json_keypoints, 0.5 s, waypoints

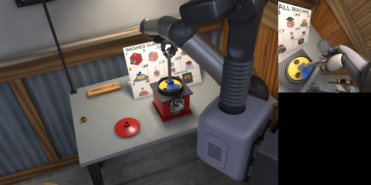R 515 -322 1088, 1 0 -100, -41 -91 0, 9, tips 9 28 104, 20 48 105, 6 50 105, -9 34 52. Base. Camera -157 514 1715, 58 -53 -61, -73 -67 -11
{"arm": {"points": [514.0, -322.5, 1208.3, 520.9, -309.2, 1088.3, 509.0, -335.4, 1088.2], "thumb": [9.3, 27.6, 103.7], "index": [20.3, 48.3, 104.7], "middle": [5.7, 49.7, 105.1], "ring": [-8.7, 33.6, 52.4]}, "base": [0.0, 0.0, 0.000]}

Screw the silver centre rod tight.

{"arm": {"points": [512.9, -322.6, 1208.2, 519.4, -314.2, 1088.2, 507.9, -330.6, 1088.1], "thumb": [16.3, 39.9, 99.8], "index": [18.5, 42.5, 102.8], "middle": [5.0, 42.9, 101.8], "ring": [-8.7, 34.8, 47.8]}, "base": [0.3, 0.0, 0.000]}
